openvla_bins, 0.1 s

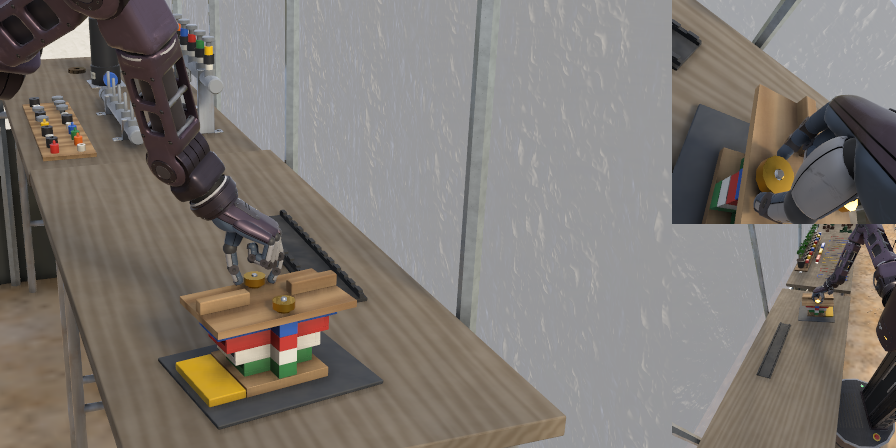R -107 70 1373, -2 93 36, 99 -4 14, 20, tips 12 16 104, 12 61 105, 5 37 55, -8 33 49, -18 33 45. Base. Camera 676, 2 -94 -35

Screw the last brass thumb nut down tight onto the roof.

128 128 128 128 92 114 63 128 128 128 128 128 128 128 128 129 128 128 128 128 128 128 128 128 128
